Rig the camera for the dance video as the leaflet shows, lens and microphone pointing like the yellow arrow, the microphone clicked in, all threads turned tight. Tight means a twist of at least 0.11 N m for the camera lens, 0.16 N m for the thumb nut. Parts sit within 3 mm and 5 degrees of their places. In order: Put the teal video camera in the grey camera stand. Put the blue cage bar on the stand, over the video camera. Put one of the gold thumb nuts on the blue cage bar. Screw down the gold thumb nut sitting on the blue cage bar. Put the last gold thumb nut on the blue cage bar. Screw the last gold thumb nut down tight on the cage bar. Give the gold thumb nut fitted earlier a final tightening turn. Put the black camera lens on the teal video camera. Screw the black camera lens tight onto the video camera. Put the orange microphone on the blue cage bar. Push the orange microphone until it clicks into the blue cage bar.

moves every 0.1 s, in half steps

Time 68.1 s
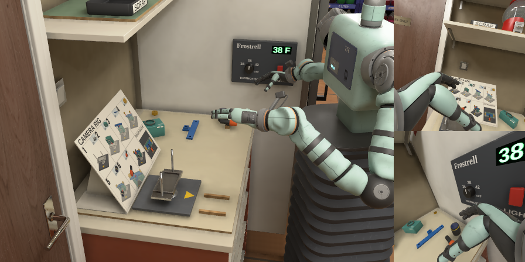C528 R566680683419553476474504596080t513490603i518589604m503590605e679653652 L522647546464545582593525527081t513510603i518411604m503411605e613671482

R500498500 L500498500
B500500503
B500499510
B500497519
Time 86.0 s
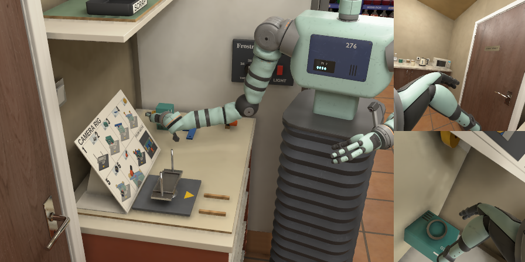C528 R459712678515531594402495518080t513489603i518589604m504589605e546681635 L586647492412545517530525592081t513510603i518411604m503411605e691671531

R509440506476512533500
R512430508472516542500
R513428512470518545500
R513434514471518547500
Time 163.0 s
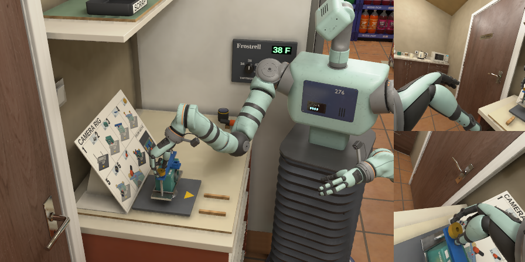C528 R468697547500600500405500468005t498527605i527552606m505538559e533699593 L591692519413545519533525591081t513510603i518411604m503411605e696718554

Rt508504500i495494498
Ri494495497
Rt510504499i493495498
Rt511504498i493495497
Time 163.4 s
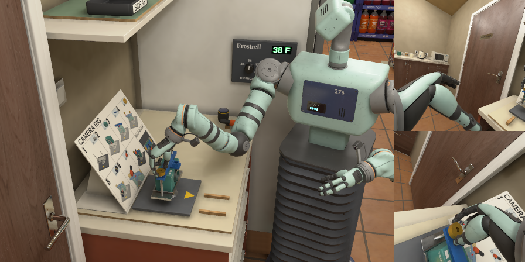C528 R468697547500600500405500468008t500525605i523554605m505538559e533699593 L591692519413545519533525591081t513510603i518411604m503411605e696718554

Rt512505498i493494498
Rt511506498i493493498
Rt509507498
Rt505500500i496500500
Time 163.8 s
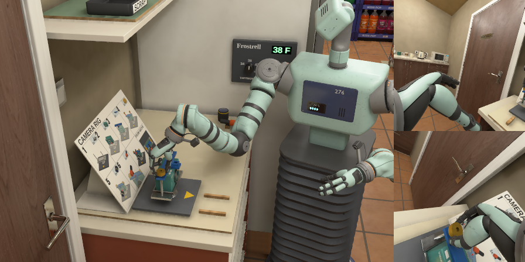C528 R468697547500600500405500468014t509521605i514557606m505538559e533699593 L591692519413545519533525591081t513510603i518411604m503411605e696718554

Rt503497500i498502500
Rt502495500i499504500
Rt499496500i502503500
Rt492499500i508501500
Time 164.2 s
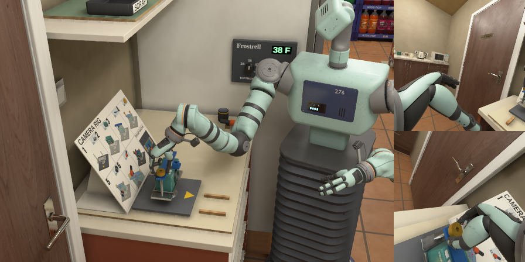C528 R468697547500600500405500468019t512517605i513561606m505538559e533699593 L591692519413545519533525591081t513510603i518411604m503411605e696718554

Rt486504500i513496500
Rt485508499i514493499
Rt490509499i509492499
Rt498509500i502492499
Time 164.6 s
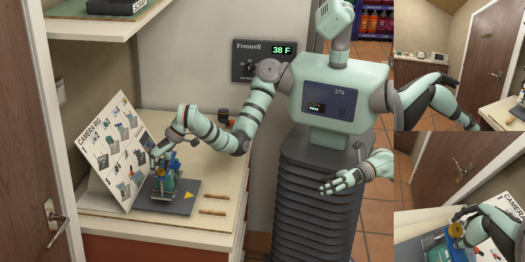C528 R468697547500600500405500468011t497522604i528555605m505538559e533699593 L591692519413545519533525591081t513510603i518411604m503411605e696718554

Rt505509500i496491498
Rt508509500i494491498
Rt508505500i495494499
Rt507504500i495494499
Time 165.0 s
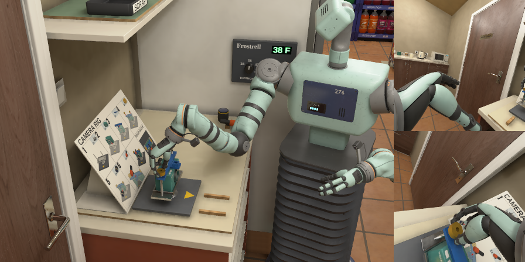C528 R468697547500600500405500468005t499527605i526552605m505538559e533699593 L591692519413545519533525591081t513510603i518411604m503411605e696718554

Rt508503499i495495498
Rt509503499i494495498
Rt510504499i493495498
Rt510505499i492495498
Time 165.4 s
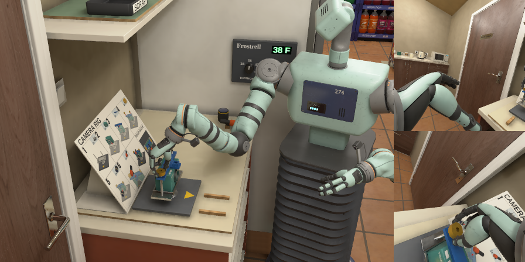C528 R468697547500600500405500468009t502524604i522554606m505538559e533699593 L591692519413545519533525591081t513510603i518411604m503411605e696718554

Rt511506499i493494498
Rt510507498i494493497
Ri496492498
Rt504498500i497501500
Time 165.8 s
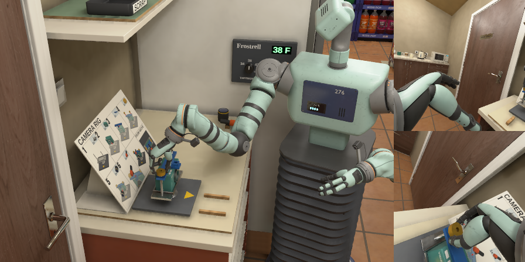C528 R468697547500600500405500468014t510521605i514557605m505538559e533699593 L591692519413545519533525591081t513510603i518411604m503411605e696718554

Rt502496500i499504500
Rt500496500i501504500
Rt495498500i506502500
Rt488501500i511498500
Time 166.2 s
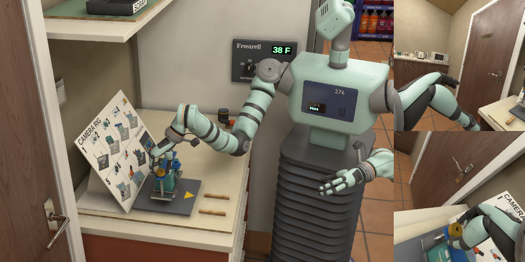C528 R468697547500600500405500468019t511517605i514561606m505538559e533699593 L591692519413545519533525591081t513510603i518411604m503411605e696718554

Rt485506500i514494500
Rt488508499i511492499
Rt495509499i505492499
Rt503510500i498491499
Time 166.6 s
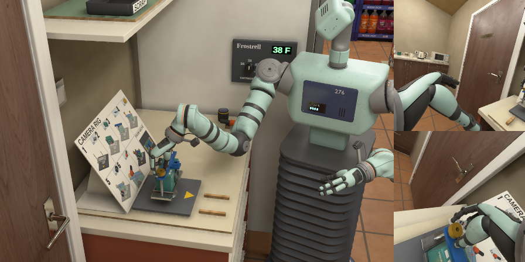C528 R468697547500600500405500468009t496524604i528554605m505538559e533699593 L591692519413545519533525591081t513510603i518411604m503411605e696718554

Rt507510500i495491498
Rt508506500i495493498
Ri495494498
Rt508504499i495495498
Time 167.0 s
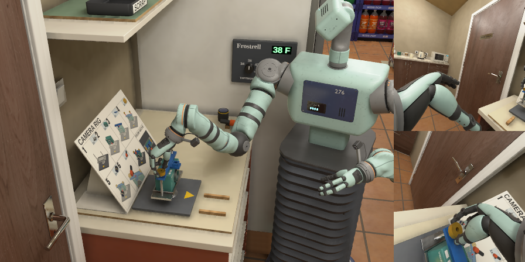C528 R468697547500600500405500468005t499527605i526552605m505538559e533699593 L591692519413545519533525591081t513510603i518411604m503411605e696718554

Rt509503499i494495498
Rt510503499i493495498
Rt510504499i492495498
Rt511505499i493494498
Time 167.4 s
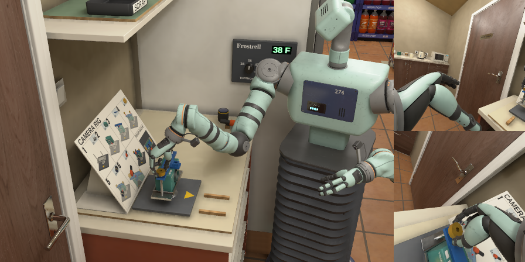C528 R468697547500600500405500468011t503523604i520555606m505538559e533699593 L591692519413545519533525591081t513510603i518411604m503411605e696718554

Rt510507499i494493498
Rt509508498i495492498
Rt504499500i496500500
Rt503497499i498503499
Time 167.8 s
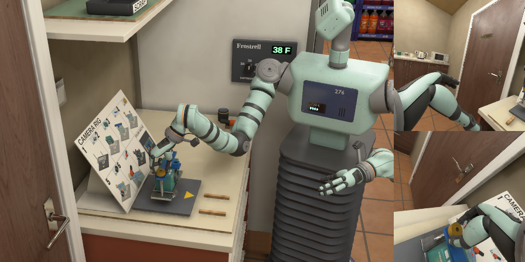C528 R468697547500600500405500468014t511520605i513558606m505538559e533699593 L591692519413545519533525591081t513510603i518411604m503411605e696718554

Rt501496499i500504499
Rt497497500i503503500
Rt491500500i509500500
Rt486504500i514496500
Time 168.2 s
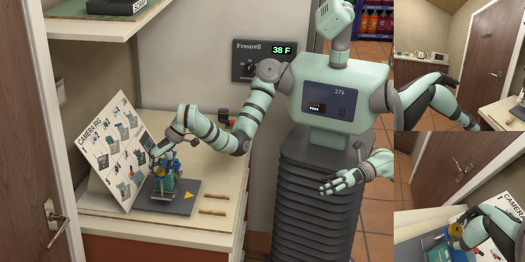C528 R468697547500600500405500468020t509517605i516561605m505538559e533699593 L591692519413545519533525591081t513510603i518411604m503411605e696718554

Rt486507500i514492500
Rt492508500i508492500
Rt499509500i500491499
Rt506511500i495491498
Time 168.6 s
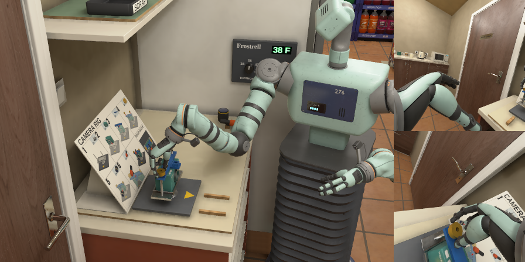C528 R468697547500600500405500468008t496524605i528553605m505538559e533699593 L591692519413545519533525591081t513510603i518411604m503411605e696718554

Rt507510500i494491498
Rt507505500i495494498
Rt507504500
Rt507504500i495494498
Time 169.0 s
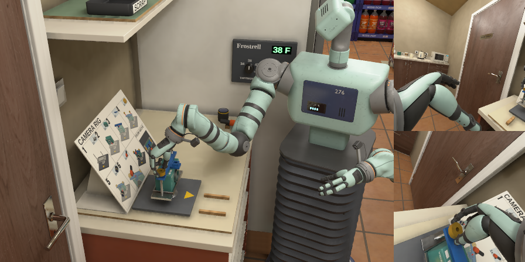C528 R468697547500600500405500468006t499527605i525552605m505538559e533699593 L591692519413545519533525591081t513510603i518411604m503411605e696718554

Rt508504499i495495498
Rt509504499i495495498
Ri495495498
Rt508505499i495494498
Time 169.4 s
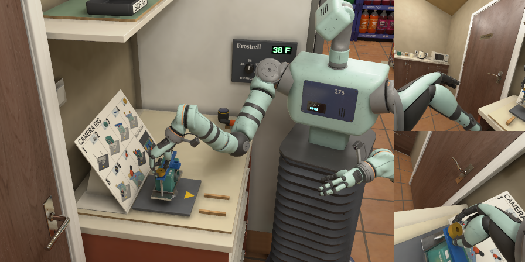C528 R468697547500600500405500468010t503524605i522555605m505538559e533699593 L591692519413545519533525591081t513510603i518411604m503411605e696718554

Rt508506499
Ri496493498
Rt501498500i500502500
Rt499496500i501504500
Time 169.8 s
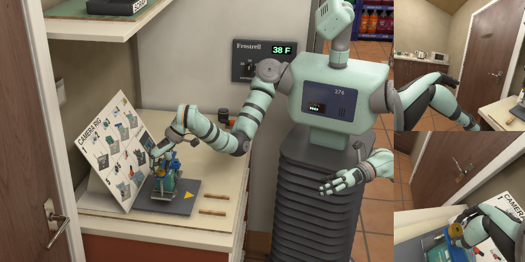C528 R468697547500600500405500468014t505521605i519557606m505538559e533699593 L591692519413545519533525591081t513510603i518411604m503411605e696718554

Rt498496500i503503500
Rt495499500i505500500
R500498502t493502500i507497500
Rt492505500i508495500
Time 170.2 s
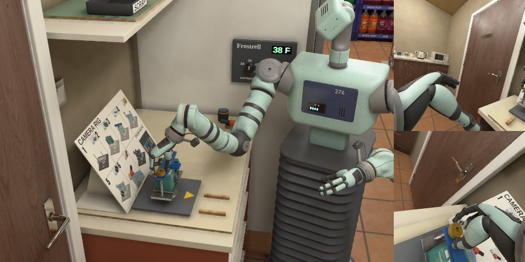C528 R468697547500600500405500468015t499520605i525558606m505538559e533699593 L591692519413545519533525591081t513510603i518411604m503411605e696718554

Rt495506499i505494499
Rt500508500i500494499
Rt505509500i495492499
Rt507509500i494491498
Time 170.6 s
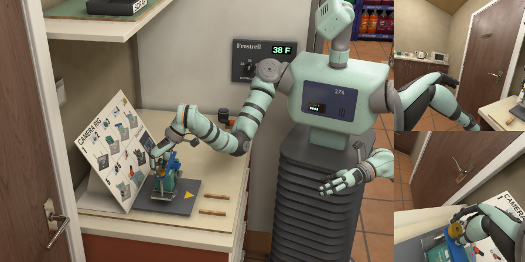C528 R468697547500600500405500468005t498527605i527551605m505538559e533699593 L591692519413545519533525591081t513510603i518411604m503411605e696718554

Rt507505500i495494498
Ri496494498
Rt507504500
hold
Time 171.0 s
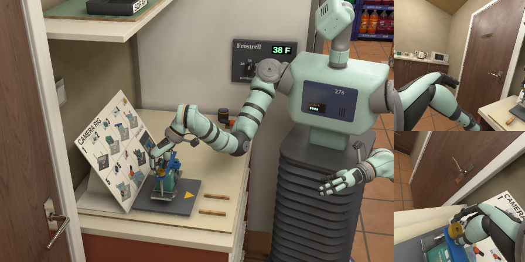C528 R468698547500600500405500468005t499527605i525552605m505538559e533699593 L591692519413545519533525591081t513510603i518411604m503411605e696718554

Ri496494498
hold
Rt506504500i496494498
hold
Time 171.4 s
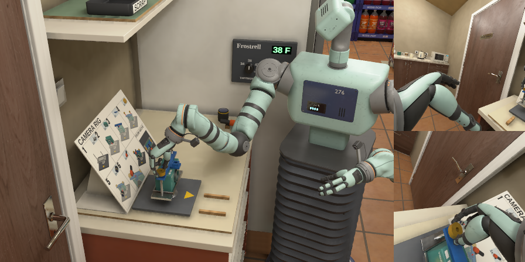C528 R468698547500600500405500468006t500526605i524553605m505538559e533699593 L591692519413545519533525591081t513510603i518411604m503411605e696718554

Ri497494498
Rt504506499
Rt500501500i500499499
Rt497497500i503503500
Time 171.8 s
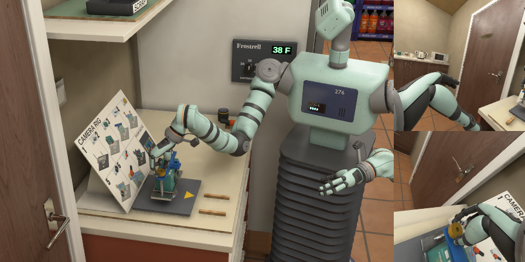C528 R468698547500600500405500468008t500525605i524553605m505538559e533699593 L591692519413545519533525591081t513510603i518411604m503411605e696718554

Rt497496500i502504500
Rt501494500i498505500
Rt508493500i493506500
Rt512494500i488505500
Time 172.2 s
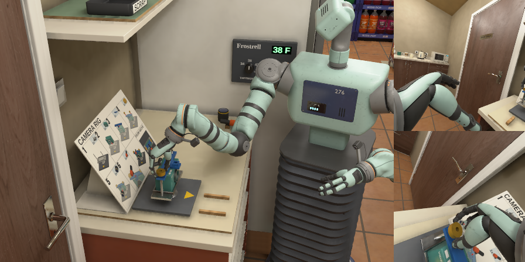C528 R468697547500600500405500468017t503519605i522559605m505538559e533699593 L591692519413545519533525591081t513510603i518411604m503411605e696718554

Rt501500500i499500500
Rt500501500i499500500m500500501
Rt506499500i496501500m500499503
hold
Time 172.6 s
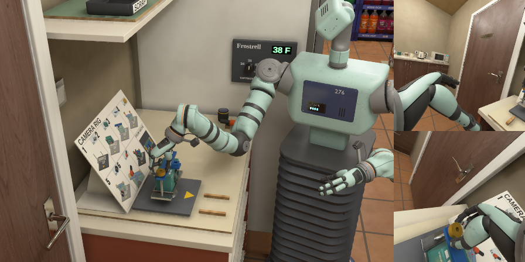C528 R468697547500600500405500468018t508518605i516561605m505537561e533699593 L591692519413545519533525591081t513510603i518411604m503411605e696718554

hold
Rt503508499i498499500m500500501
Rt501507500i499496500
Ri499495500
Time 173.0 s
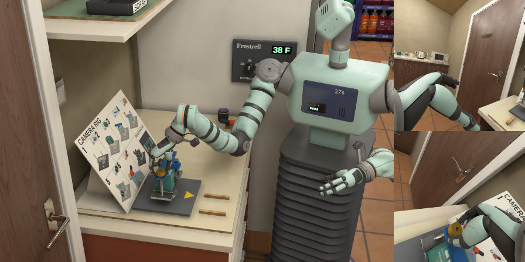C528 R468697547500600500405500468015t513521605i513560605m505537562e533699593 L591692519413545519533525591081t513510603i518411604m503411605e696718554

Rt500500499i500495500
Rt500502499i500499500
Rt500507498i501495499m500500499
Rt501510498i501493498m500500497
hold
Rm500500497
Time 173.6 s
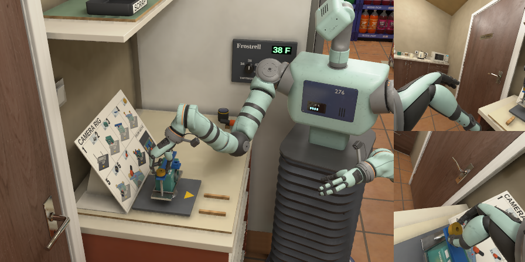C528 R468698547500600500405500468013t513522604i513558605m505537560e533699593 L591692519413545519533525591081t513510603i518411604m503411605e696718554

Rt500508499m500500497
hold
Rm500500497
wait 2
Rt501508498m500501498
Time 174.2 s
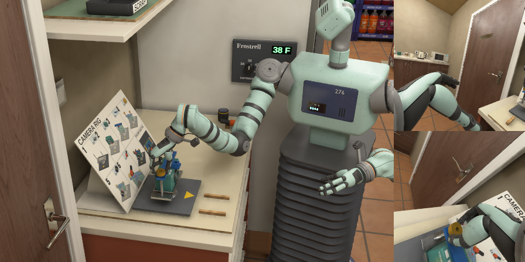C528 R468697547500600500405500468013t513522605i513558605m505537555e533699593 L591692519413545519533525591081t513510603i518411604m503411605e696718554

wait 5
Rt501506499m500500501
Rt500498500i500502500
Rt499495500i500505500m500500502
Rt495496500i504504500m500500502
Rt489500500i510500500m500500503
Rt485505500i514495500
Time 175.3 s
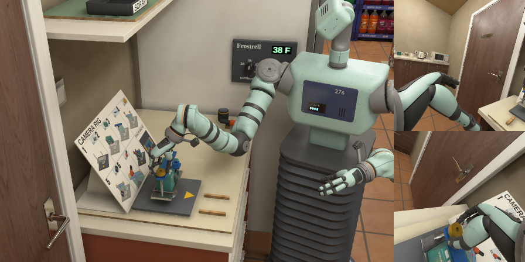C528 R468697547500600500405500468019t509518605i517562605m505538556e533699593 L591692519413545519533525591081t513510603i518411604m503411605e696718554

Rt486508499i513493500
Rt494509500i507492500m500500501
Rt502509500i500492499m500500501
Rt507510500i495490498
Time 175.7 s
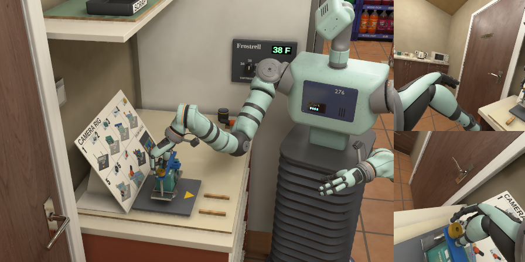C528 R468697547500600500405500468007t497526605i528553605m505538558e533699593 L591692519413545519533525591081t513510603i518411604m503411605e696718554

Rt508507500i494493498m500500501
Rt507505500
Rt508504500i495495499
Rt509504499i494496498
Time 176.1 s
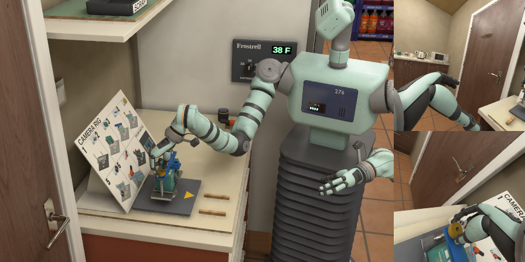C528 R468698547500600500405500468005t499527605i525552605m505538559e533699593 L591692519413545519533525591081t513510603i518411604m503411605e696718554

Rt510504499i493496498
Rt511504499i493496498
Rt512506498i493495498m500500501
Rt511507498i493494498
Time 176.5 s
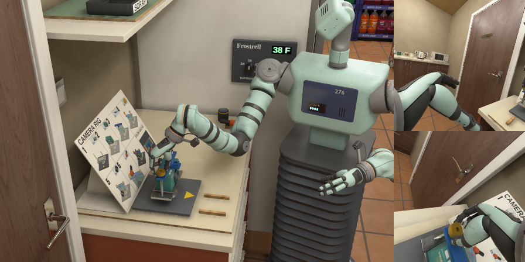C528 R468698547500600500405500468012t506522605i518556605m505538559e533699593 L591692519413545519533525591081t513510603i518411604m503411605e696718554

Rt510508498
Rt506500500i496501500
Rt504498500i498503500
Rt503496500i499505500
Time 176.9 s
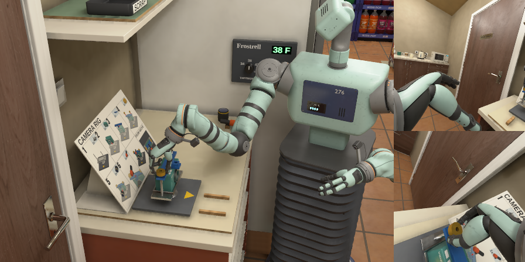C528 R468698547500600500405500468015t513520605i512559605m505538560e533699593 L591692519413545519533525591081t513510603i518411604m503411605e696718554

Rt499497500i502504500
Rt491499500i508502500
Rt485504500i514497500
Rt483507499i515493500
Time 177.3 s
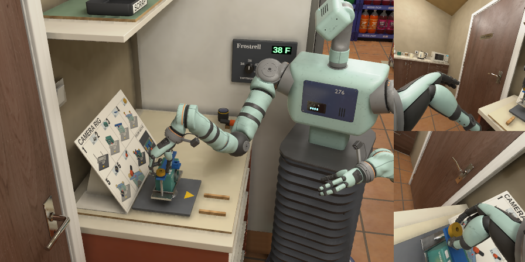C528 R468697547500600500405500468019t507518605i519562605m505538560e533699593 L591692519413545519533525591081t513510603i518411604m503411605e696718554

Rt489509499i510492500
Rt498509499i502491499
Rt505510500i496490498
Rt507510500i494491498
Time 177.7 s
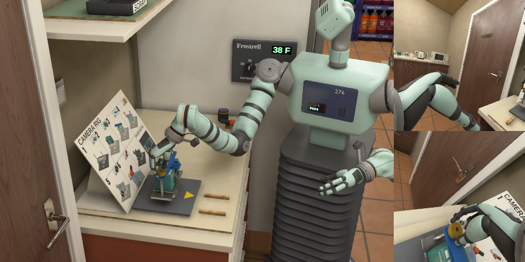C528 R468697547500600500405500468005t498527605i527552605m505538560e533699593 L591692519413545519533525591081t513510603i518411604m503411605e696718554

Rt508506501i496494499
Rt508505500i495495499
Rt509504499i495495498
Rt510504499i493496498
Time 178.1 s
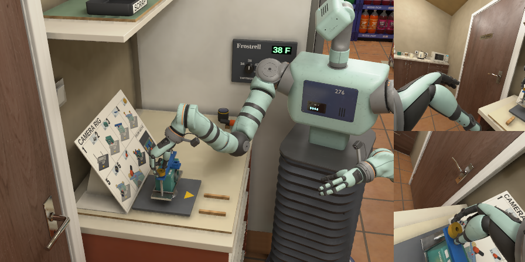C528 R468697547500600500405500468006t500527605i525553606m505538560e533699593 L591692519413545519533525591081t513510603i518411604m503411605e696718554

Rt511504499i493496498
Rt512505499i493495498
Rt512507498i493494498
Rt511508498i494493498
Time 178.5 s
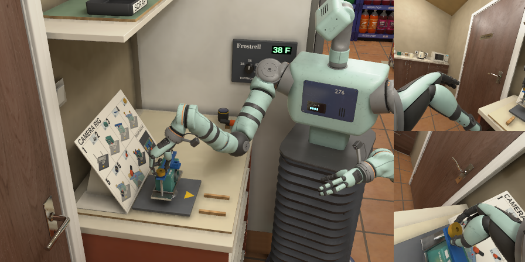C528 R468697547500600500405500468013t507522605i517557606m505538560e533699593 L591692519413545519533525591081t513510603i518411604m503411605e696718554

hold
Rt505500500i497502500
Rt503497500i498505500
Rt501496500i499505500
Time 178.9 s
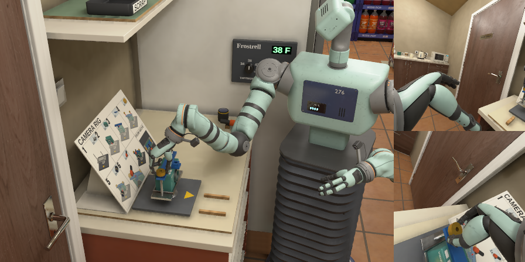C528 R468697547500600500405500468016t514520605i512559605m505538560e533699593 L591692519413545519533525591081t513510603i518411604m503411605e696718554

Rt495498500i505503500
Rt488501500i512498500
Rt483506499i516494499
Rt487508499i513492500
